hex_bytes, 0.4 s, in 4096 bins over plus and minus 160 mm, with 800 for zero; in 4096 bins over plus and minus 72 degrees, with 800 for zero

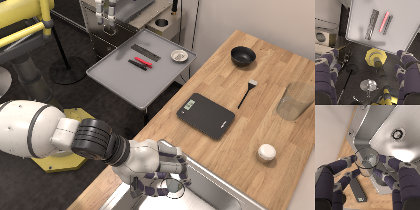R 57 826 319, 66 75 -1, -75 65 -14, 68, tips 30 -48 234, 29 45 234, -29 38 234, -29 -41 234. L -178 666 1075, 0 100 0, -37 0 -93, 202, tips 29 117 235, 29 -117 234, -29 -117 234, -29 117 234. Camera 939, 1 80 61, 100 -1 0

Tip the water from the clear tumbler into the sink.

8088087FD8757EAA04BCD800800800800800800800800800800800800800802800800800800000800800800800800800800800800800800800
